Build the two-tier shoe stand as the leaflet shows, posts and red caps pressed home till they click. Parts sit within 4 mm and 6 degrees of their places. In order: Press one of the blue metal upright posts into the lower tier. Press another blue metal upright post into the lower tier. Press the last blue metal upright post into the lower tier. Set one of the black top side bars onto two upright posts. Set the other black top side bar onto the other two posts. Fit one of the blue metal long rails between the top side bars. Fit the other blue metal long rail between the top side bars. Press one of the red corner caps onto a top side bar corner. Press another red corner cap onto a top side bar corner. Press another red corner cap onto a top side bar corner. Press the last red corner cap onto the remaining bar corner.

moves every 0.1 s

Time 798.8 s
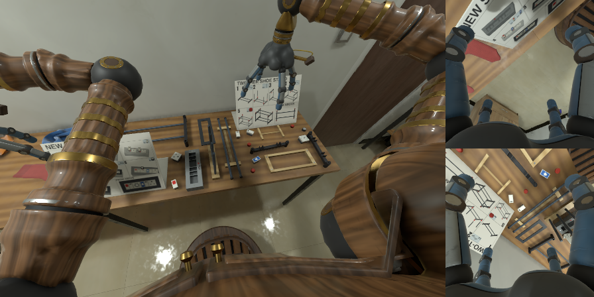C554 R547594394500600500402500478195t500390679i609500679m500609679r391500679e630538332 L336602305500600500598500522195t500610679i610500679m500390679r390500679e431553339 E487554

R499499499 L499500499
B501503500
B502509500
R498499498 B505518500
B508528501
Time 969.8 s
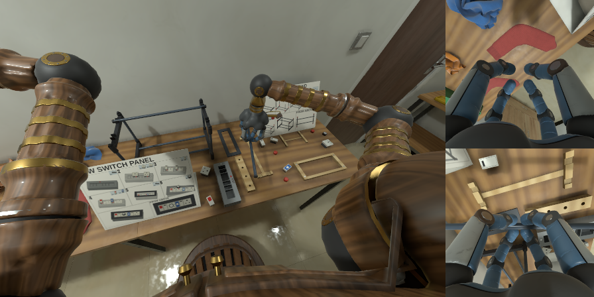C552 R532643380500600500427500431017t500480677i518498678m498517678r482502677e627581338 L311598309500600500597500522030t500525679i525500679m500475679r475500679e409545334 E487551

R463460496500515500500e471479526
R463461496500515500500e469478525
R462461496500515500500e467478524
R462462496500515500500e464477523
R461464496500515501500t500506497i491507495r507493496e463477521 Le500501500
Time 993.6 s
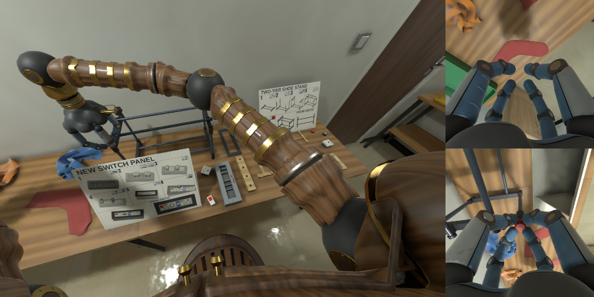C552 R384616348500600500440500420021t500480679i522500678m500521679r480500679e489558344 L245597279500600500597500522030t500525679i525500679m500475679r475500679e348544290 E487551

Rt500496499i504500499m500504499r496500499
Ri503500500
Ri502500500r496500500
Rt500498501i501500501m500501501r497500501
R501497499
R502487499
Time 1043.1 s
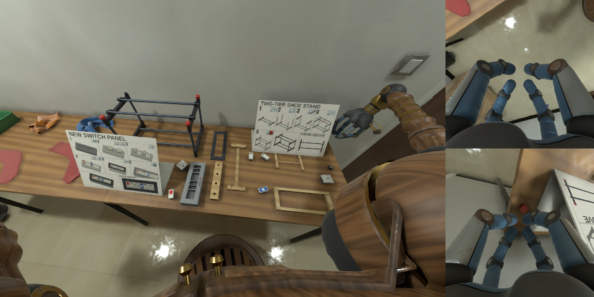C552 R670662402473596502422477558018t500481677i519500677m500519677r482500677e653590303 L243597279500600500597500522030t500525679i525500679m500475679r475500679e345545289 E487551

Rt500498501i502500501m500502501r497500501
Rm500505503r495500503
Rt500495503i507500504
hold
R497501499
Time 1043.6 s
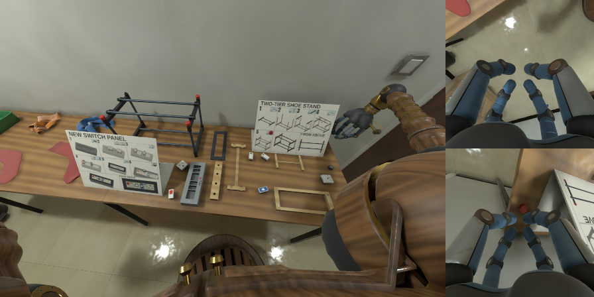C552 R670662402473596502422477558023t500478679i522500679m500521679r479500679e653590303 L243597279500600500597500522030t500525679i525500679m500475679r475500679e345545289 E487551

R490505499
R485512498
R483520498
R486524499
R491523499e496510502
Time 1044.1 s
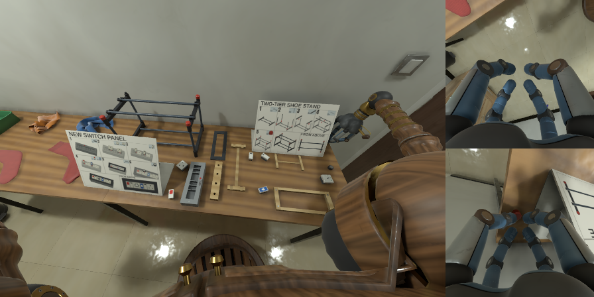C552 R663672402473596502422477558023t500478679i522500679m500521679r479500679e652597301 L243597279500600500597500522030t500525679i525500679m500475679r475500679e345545289 E487551

R497518499
R500514499
R500510499
R500505499501500500500
hold
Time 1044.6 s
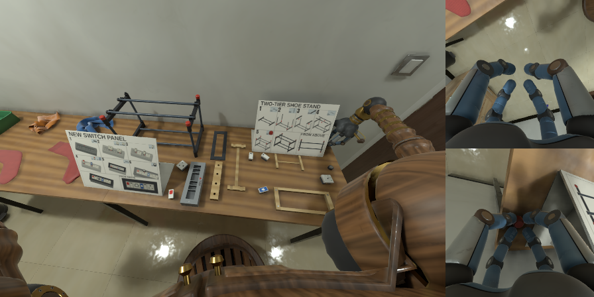C552 R662678402473596502422476558023t500478679i522500679m500521679r479500679e651600301 L243597279500600500597500522030t500525679i525500679m500475679r475500679e345545289 E487551

R500500499
hold
hold
hold
R505499499
R510499498
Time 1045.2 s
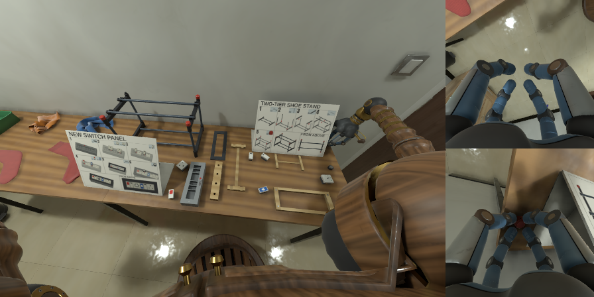C552 R664679402473596502422476558023t500478679i522500679m500521679r479500679e651600301 L243597279500600500597500522030t500525679i525500679m500475679r475500679e345545289 E487551

R510499498
R509499498
R506499499
R504499499t500498500i502500500m500503500r497500500
Rt500497500i503500500m500504500r496500500
